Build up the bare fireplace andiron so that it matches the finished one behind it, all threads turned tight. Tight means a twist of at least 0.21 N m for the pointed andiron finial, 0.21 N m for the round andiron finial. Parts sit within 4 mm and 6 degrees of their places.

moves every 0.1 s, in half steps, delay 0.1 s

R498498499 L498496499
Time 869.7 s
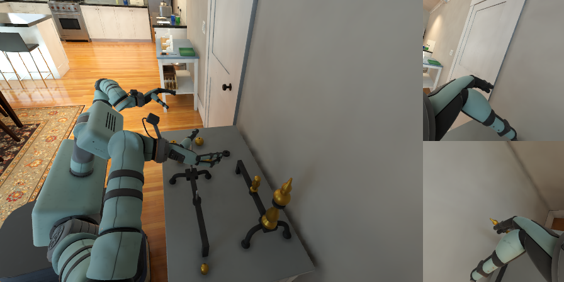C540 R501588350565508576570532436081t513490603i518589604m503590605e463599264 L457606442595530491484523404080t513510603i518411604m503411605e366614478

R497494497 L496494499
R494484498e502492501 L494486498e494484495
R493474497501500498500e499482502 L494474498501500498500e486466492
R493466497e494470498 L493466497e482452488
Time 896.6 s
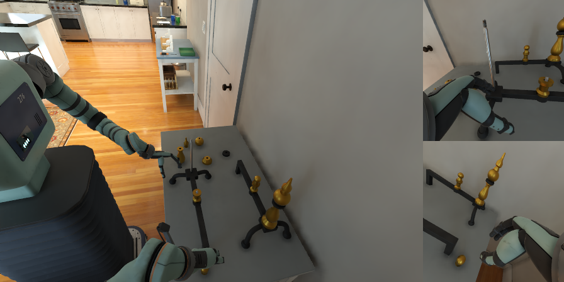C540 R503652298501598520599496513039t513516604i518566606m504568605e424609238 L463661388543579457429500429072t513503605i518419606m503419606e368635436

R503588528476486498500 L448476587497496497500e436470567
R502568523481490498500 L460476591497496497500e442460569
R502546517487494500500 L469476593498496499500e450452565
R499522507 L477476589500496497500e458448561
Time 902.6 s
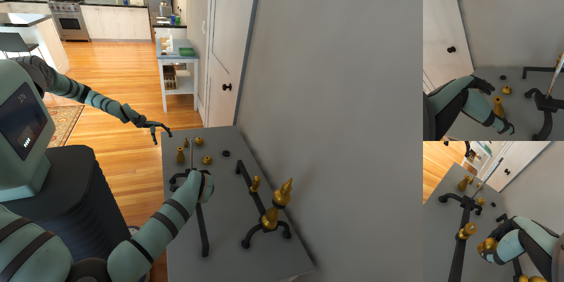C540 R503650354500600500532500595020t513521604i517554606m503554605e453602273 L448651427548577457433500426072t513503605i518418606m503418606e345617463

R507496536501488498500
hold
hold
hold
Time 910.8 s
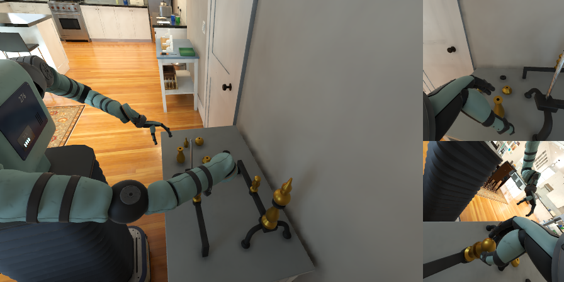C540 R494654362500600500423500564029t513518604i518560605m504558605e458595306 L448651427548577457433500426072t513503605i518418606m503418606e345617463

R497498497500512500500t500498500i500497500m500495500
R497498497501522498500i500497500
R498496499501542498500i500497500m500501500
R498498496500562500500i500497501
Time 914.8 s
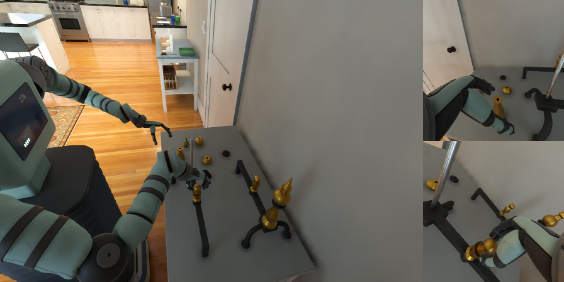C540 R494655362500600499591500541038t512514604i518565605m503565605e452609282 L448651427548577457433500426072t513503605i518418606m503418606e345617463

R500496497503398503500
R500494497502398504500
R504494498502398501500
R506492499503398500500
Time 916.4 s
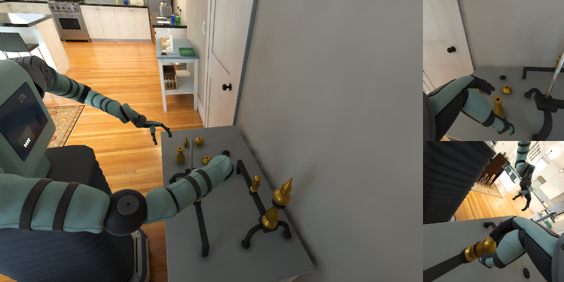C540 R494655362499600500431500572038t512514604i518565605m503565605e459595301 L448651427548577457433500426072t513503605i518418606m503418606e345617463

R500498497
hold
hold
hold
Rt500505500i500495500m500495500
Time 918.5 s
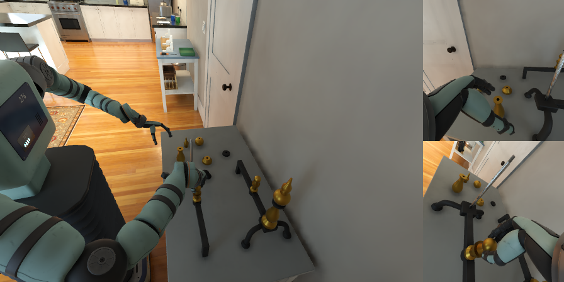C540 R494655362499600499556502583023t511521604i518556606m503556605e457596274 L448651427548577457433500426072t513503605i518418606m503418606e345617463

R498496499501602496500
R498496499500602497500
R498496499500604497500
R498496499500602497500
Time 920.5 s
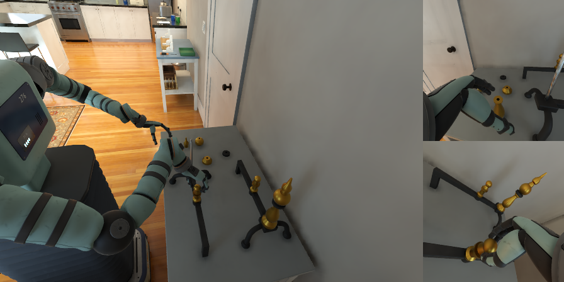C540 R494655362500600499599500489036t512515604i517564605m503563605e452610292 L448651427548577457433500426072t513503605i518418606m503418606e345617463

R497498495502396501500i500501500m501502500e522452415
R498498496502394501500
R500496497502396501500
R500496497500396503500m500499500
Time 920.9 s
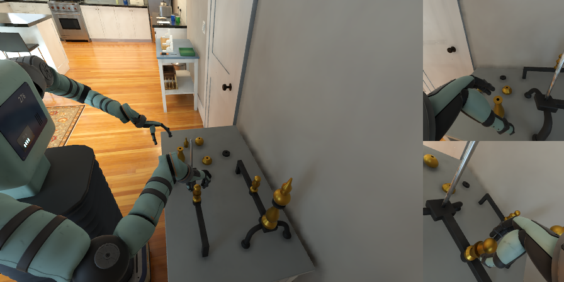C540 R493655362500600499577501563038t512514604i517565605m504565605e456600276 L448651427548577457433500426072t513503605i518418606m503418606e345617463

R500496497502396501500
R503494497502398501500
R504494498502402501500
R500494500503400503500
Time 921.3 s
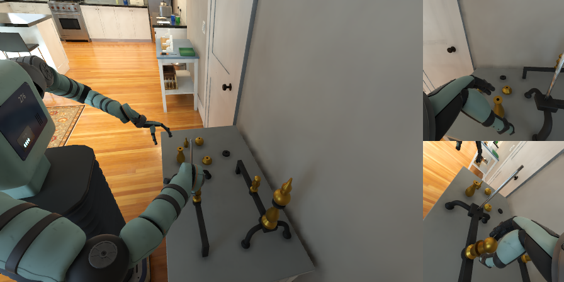C540 R494655361501600498511502599038t512514604i517565605m503565605e459593277 L448651427548577457433500426072t513503605i518418606m503418606e345617463

R497496500503396503500
R497496500502396501500
R497496500500400500500
R497494500500434500500
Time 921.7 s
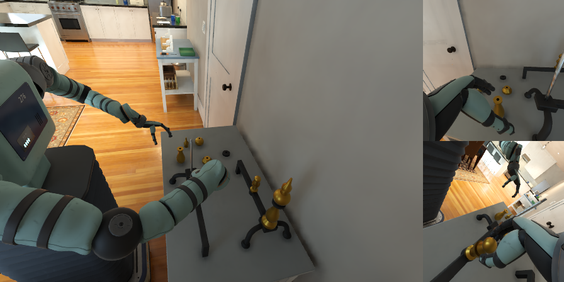C540 R494655361500600500439500579038t512514604i517565605m503565605e460595296 L448651427548577457433500426072t513503605i518418606m503418606e345617463

R497494500500476500500
R497496497
hold
hold
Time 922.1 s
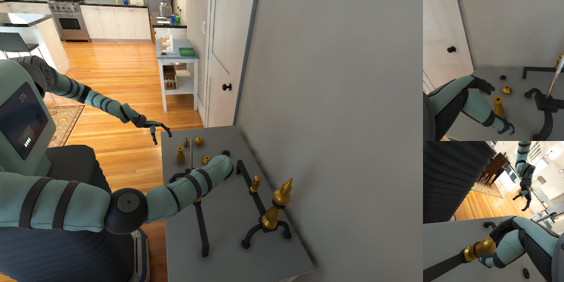C540 R494655362500600500430500572038t512514604i517565605m503565605e459594300 L448651427548577457433500426072t513503605i518418606m503418606e345617463

hold
Rt500505500i500495500m500495500
R498498499
R498498499500502500500i500495500m500495500
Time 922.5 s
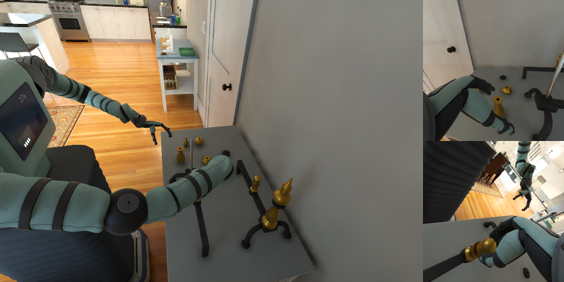C540 R494655362500600500431500572031t512517604i517561605m503561605e459594300 L448651427548577457433500426072t513503605i518418606m503418606e345617463

R498496496500504500500t500503500i500495500m500495500
R498496496500504500500t500499500i500495500m500495500
R498498499500506500500i500499500m500495500
R498498499500512500500t500502500i500497500m500499500
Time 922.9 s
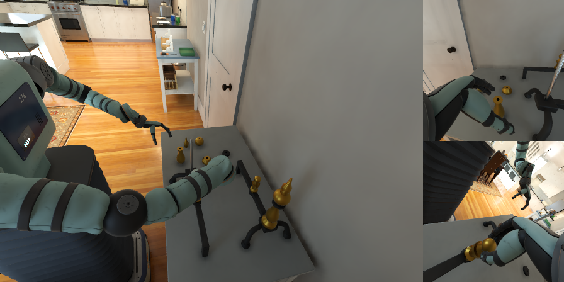C540 R494655362500600500433500574027t512518604i517558606m503556605e459595299 L448651427548577457433500426072t513503605i518418606m503418606e345617463

R498496496500522500500t501509499i500494499m500498499
R498496496500542500500t501516497i500490497m500497498
R500498497501562498500t502515496i500490496m500495497
R500498497501582498500t502516496i499488496m500493498
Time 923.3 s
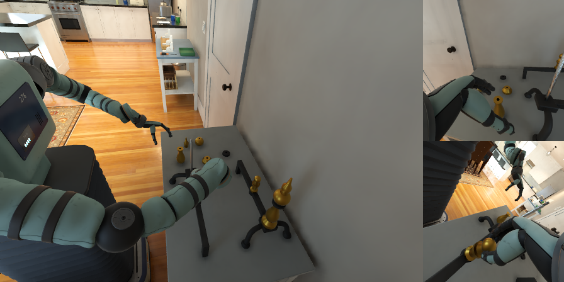C540 R494655362500600499453501588024t512520604i518557605m503556605e459596292 L448651427548577457433500426072t513503605i518418606m503418606e345617463

R498496499500594500500e498482426
R498496499500598500500
R498498499501598498500
R497498497503596500500e496498479
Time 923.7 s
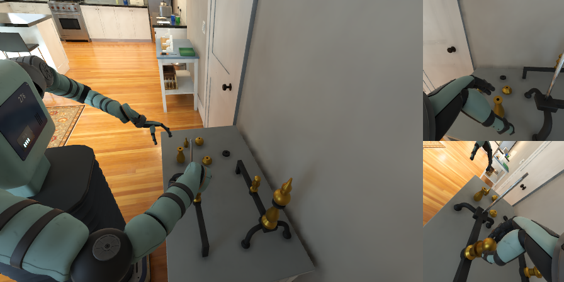C540 R494655362500600498530502595023t512521604i517557605m503555605e459591276 L448651427548577457433500426072t513503605i518418606m503418606e345617463

R496496499503596500500
R498496499501598498500
R500496500501602498500
R498496499500602497500
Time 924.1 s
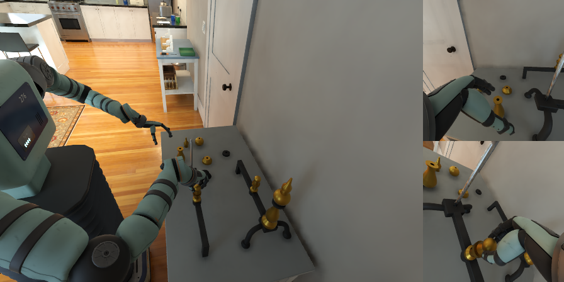C540 R494655362499600500581501559023t511521604i517557605m503556605e458595276 L448651427548577457433500426072t513503605i518418606m503418606e345617463

R498496499500602497500
R500496500500602497500
R498496499498602499500e481534590
R498496499498602499500t504516496
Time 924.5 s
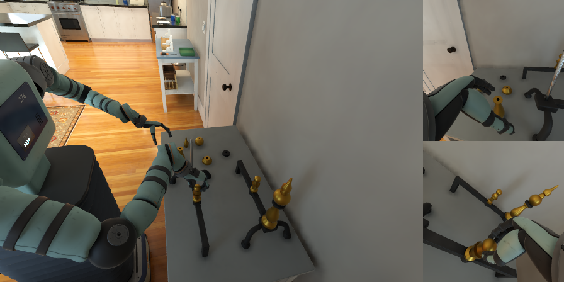C540 R494655362499600501597501476023t511520604i517556605m503555605e454607294 L448651427548577457433500426072t513503605i518418606m503418606e345617463

R498496499497600497500
R497496500496566499500
R497496500497524500500
R497496500498504499500
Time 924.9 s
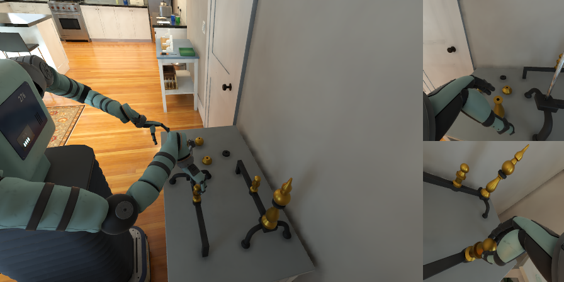C540 R494655362500600500574500433023t511520604i517556605m503556605e449610307 L448651427548577457433500426072t513503605i518418606m503418606e345617463

hold
Rt504514497i500490498m501495498
Rt501506499i500496499m500498499
R498496499500498500500t500499500i499500500m500501500
R498496499500494500500i500501500m500501500
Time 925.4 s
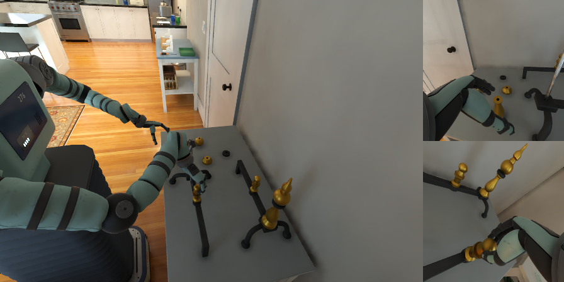C540 R494655362500600500574500433024t511520604i518557606m503556606e449610307 L448651427548577457433500426072t513503605i518418606m503418606e345617463

R498496499500488500500t500498500i500501500m500501500
R498496499500470500500t500498500i500502500m500502500e515490471
R498498499500448500500t500495500i500504500m500505500
R497498497499424502500t501495500i500505499m500508499
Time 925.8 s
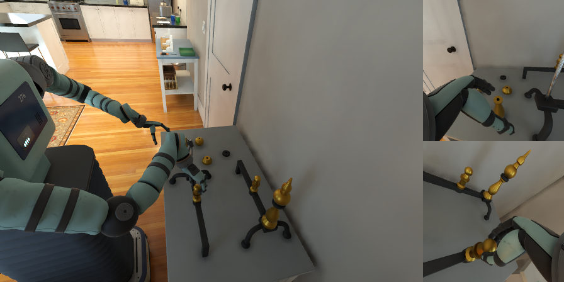C540 R494655362501600500582500443028t511518604i517559606m503558606e451609304 L448651427548577457433500426072t513503605i518418606m503418606e345617463

R497496497499406502500t501497500m501505499
R498498496502398501500t501499500m501502500e522460412
R498498496502396501500t501500500i500501500
R498496496502396501500
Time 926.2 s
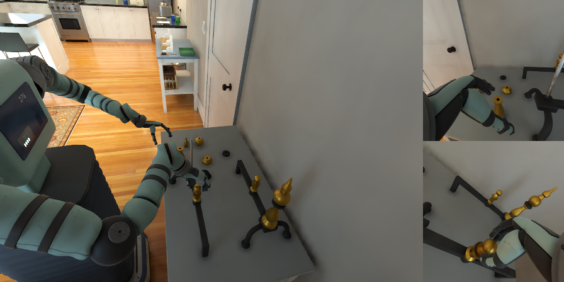C540 R494655362500600499600500505038t512514604i518564605m503565605e455604288 L448651427548577457433500426072t513503605i518418606m503418606e345617463

R498496496502396501500
R498496499500396503500
R500498497500398503500
R503496497502402501500
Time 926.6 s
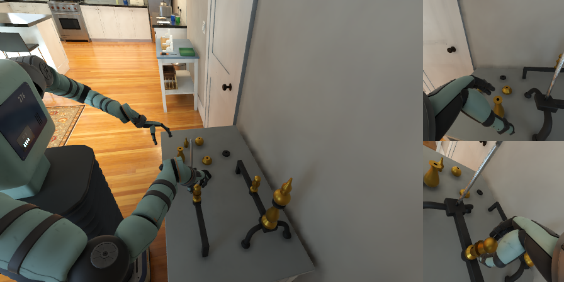C540 R493655362500600498559502581038t512514604i518564605m504565605e459592275 L448651427548577457433500426072t513503605i518418606m503418606e345617463

R504494498502406501500
R503494500502406501500
R497494500503400503500
R496496499502396501500
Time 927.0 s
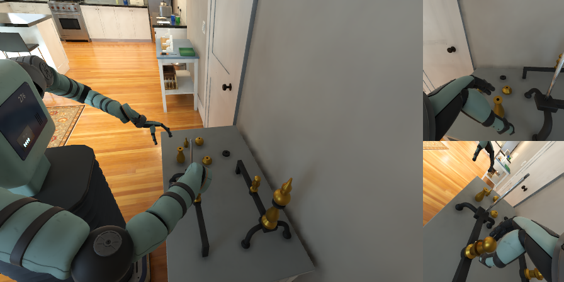C540 R494655361500600498490502600038t512514604i518564605m504565605e460593282 L448651427548577457433500426072t513503605i518418606m503418606e345617463

R497496500502394501500
R497496500502418501500
R496494502500460500500
hold
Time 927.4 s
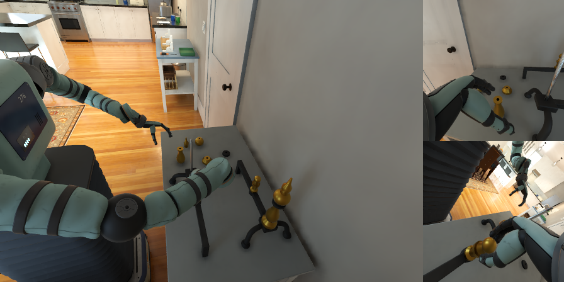C540 R494655361499600501434499575038t512514604i518564605m504565605e460594299 L448651427548577457433500426072t513503605i518418606m503418606e345617463

hold
hold
R498498496
Rt500503500i500498500m500497500
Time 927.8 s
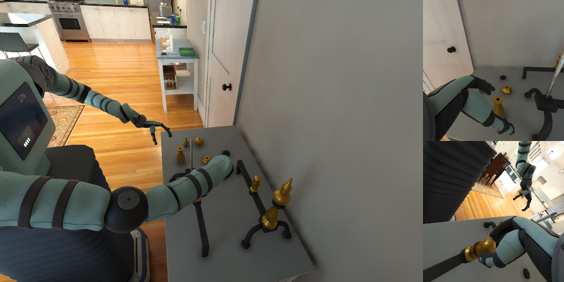C540 R494655362500600500430500572038t512514604i518564605m504565605e460593301 L448651427548577457433500426072t513503605i518418606m503418606e345617463

Rt500505500i500496500m500495500
R498498499500502500500t500505500m500495500
R500498497500504500500t500504500i500496500m500494500
Rt500504500i500496500m500494500
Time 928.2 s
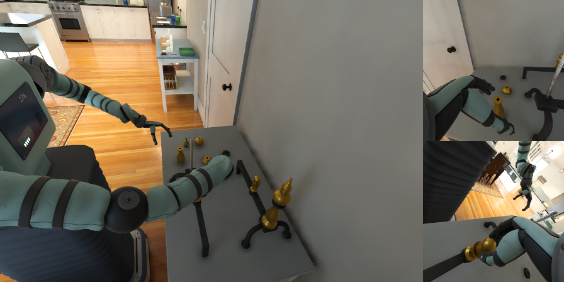C540 R494655362500600500431500572029t512518604i517561605m504560606e460593300 L448651427548577457433500426072t513503605i518418606m503418606e345617463

R497496497501504498500t500499500m500494500
R497496497500506500500t500502499i500499500m500499499
R497498497500512500500t501509498i500496499m500498498
R498498499500522500500t502516496i500493498m500496497
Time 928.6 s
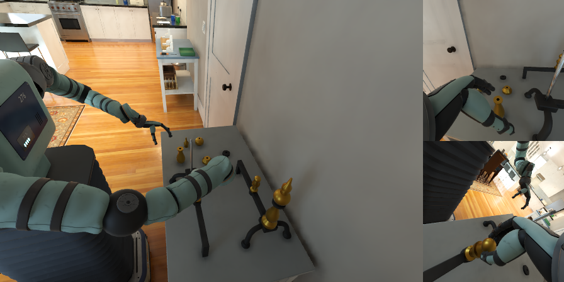C540 R494655362500600500434500575026t512519604i518559605m504557606e460594298 L448651427548577457433500426072t513503605i518418606m503418606e345617463

R500496497500542500500t502516496i500492498m500495498
R497496497501562498500t502510498i500496499m500496499e501498429
R497496497501580498500t501510498i499495499
R498496499500594500500t502512498i499494499
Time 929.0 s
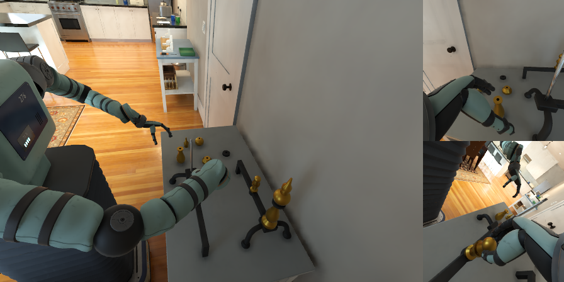C540 R494655361500600499459501591024t512521604i518558605m503557605e460594288 L448651427548577457433500426072t513503605i518418606m503418606e345617463

R498496499500596500500t502513497i499492498m500495498
R498496499501590498500t502514496m500494498
R496498502503588500500i500491498e495502481
R496498502503592500500
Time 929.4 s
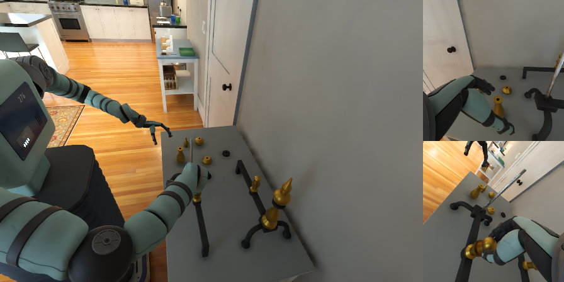C540 R494655361500600498535502594023t512522604i517558605m503557605e460588275 L448651427548577457433500426072t513503605i518418606m503418606e345617463

R500496500501600498500
R500496500501602498500
R500496500500602497500
R500496500500602497500
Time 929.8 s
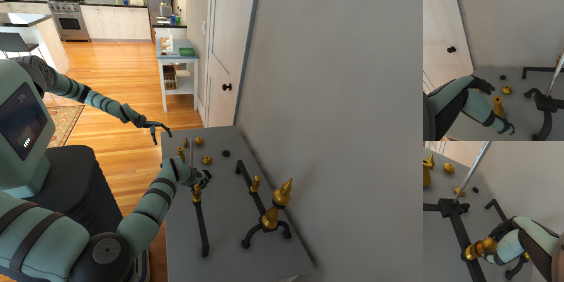C540 R494655361499600500584501554023t512521604i518558605m503557605e458596278 L448651427548577457433500426072t513503605i518418606m503418606e345617463

R502496501498602499500
R500496500498604499500
R500496500498602499500e480530595
R500496500498602499500
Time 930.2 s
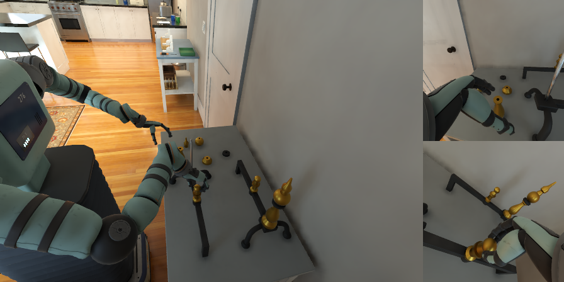C540 R494655362500600501595501470023t511521604i518557605m503556605e454606298 L448651427548577457433500426072t513503605i518418606m503418606e345617463

R498496499496574499500
R498496499496534499500t505515496i499493498
hold
hold
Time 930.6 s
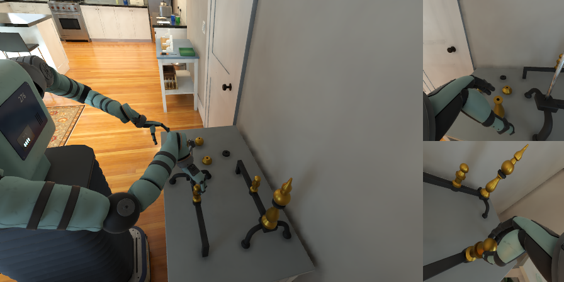C540 R494655362501600500574500433023t510521604i518557605m503556605e451608307 L448651427548577457433500426072t513503605i518418606m503418606e345617463

R498496499499498502500t504510498i500495499m501496499
R498496499499496502500t501503500i500498500m500499500
R498496499499492502500t499499500i500501500m500501500
R498496499499484502500t499499500i500501500m500501500
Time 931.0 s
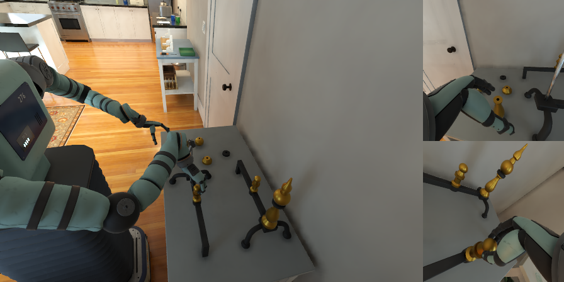C540 R494655362501600500575499434025t511520604i518558605m503557606e451608307 L448651427548577457433500426072t513503605i518418606m503418606e345617463

R498496499499466502500t500498500i500502500m500502500
R498496496499444502500t500498500i500502500m500502500
R498498496499420502500t500495500i500504500m500506499e523476426
R498498496502404501500t501496500i500504500
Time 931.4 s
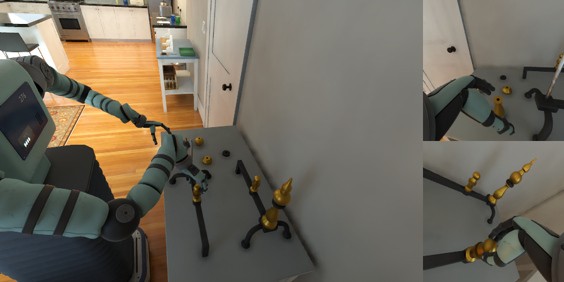C540 R494655362501600500589499455029t510518604i518560605m503559606e453607300 L448651427548577457433500426072t513503605i518418606m503418606e345617463

R498498496502398501500t502497500
R497498495499396502500e514458422
R497496497499396502500i500501500
R498496499500396503500m501500500
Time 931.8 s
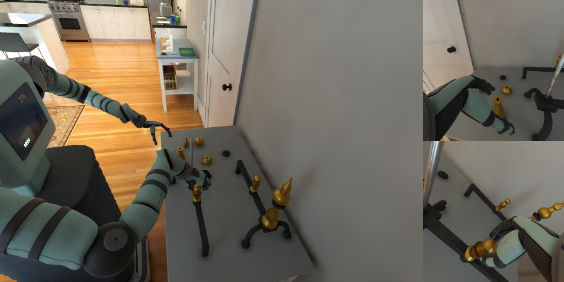C540 R494655362500600499596500528037t512514604i518564605m503565605e457600283 L448651427548577457433500426072t513503605i518418606m503418606e345617463

R500496497502398504500
R499498494503404503500
R503496497502408501500
R504494498500410500500
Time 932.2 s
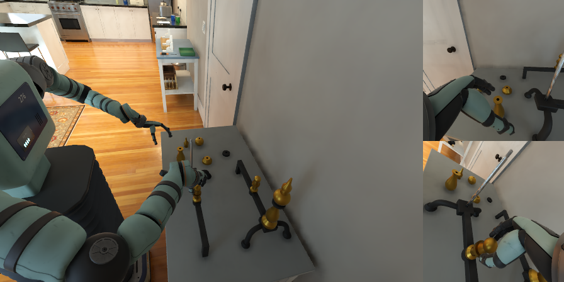C540 R493656361500600499542501591038t512514604i518564605m504565605e460589276 L448651427548577457433500426072t513503605i518418606m503418606e345617463

R503494500502408501500
R497496500502400501500
R497496500502396501500
R497496500502396501500
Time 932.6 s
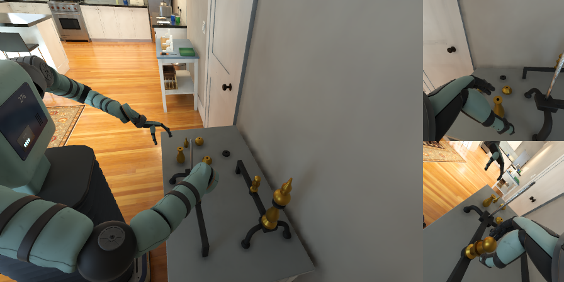C540 R494655361501600499480501598038t512514604i518564605m504565605e460592282 L448651427548577457433500426072t513503605i518418606m503418606e345617463

R497496500502418501500
R496496499500460500500
hold
hold
